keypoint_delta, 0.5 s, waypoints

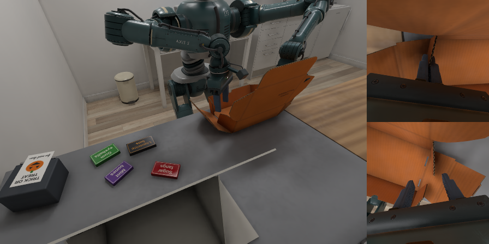R 126 376 570, 13 99 -2, -53 5 -85, 59. L 374 438 662, -4 100 -8, -97 -5 -22, 2. Base. Camera 489, -3 63 78, 100 5 0

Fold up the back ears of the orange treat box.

R478502508471498567568494460 L499500500507500501498500499 B500500500
